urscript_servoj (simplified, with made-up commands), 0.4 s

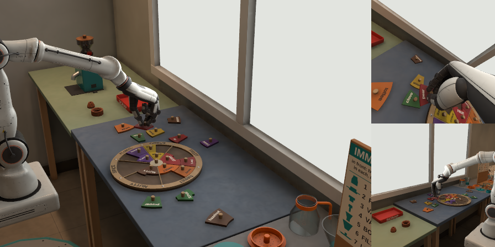R joints 2 -6 118 -14 35 0, 593 -9 872, 0 2 -100, 99 -14 0, 3, tips 21 53 176, 34 77 178, 9 78 178, -14 60 82, -31 58 74. Torso joints 307. Base. Camera -122 -1614 1696, 44 78 -43, 87 -50 -1
servoj([0.0426, -0.1019, 2.0638, -0.2430, 0.6193, -0.0002])
rq_move(250)
set_thumb([0.021, 0.053, 0.176])
set_index([0.034, 0.077, 0.178])
set_middle([0.009, 0.078, 0.178])
set_ring([-0.014, 0.060, 0.082])
set_little([-0.031, 0.058, 0.074])
set_torso([0.307])
set_base([0.000, 0.000, 0.0000])

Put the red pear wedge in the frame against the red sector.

servoj([0.0234, -0.0293, 1.9957, -0.6200, 0.7174, 0.5285])
rq_move(255)
set_thumb([0.022, 0.060, 0.175])
set_index([0.033, 0.074, 0.177])
set_middle([0.009, 0.074, 0.177])
set_ring([-0.015, 0.060, 0.082])
set_little([-0.030, 0.058, 0.074])
